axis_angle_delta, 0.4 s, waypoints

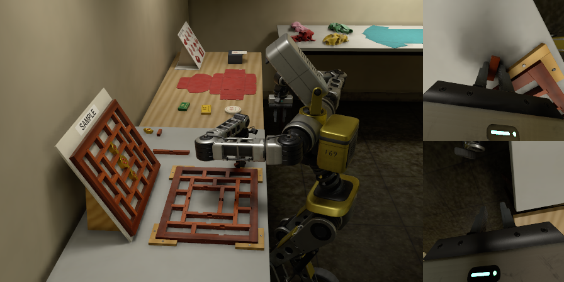R 290 -320 97, -1 0 -100, 91 41 -1, 29. L 337 18 15, 0 0 -100, -83 55 0, 22. Base. Camera -379 1510 1028, 44 -76 -48, -87 -49 -2

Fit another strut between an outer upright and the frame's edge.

left position: 0.0 0.0 0.0; rotation: 0.03 -0.98 0.22 0.1; gripper: 0.0
base: 0.0 0.0 0.0
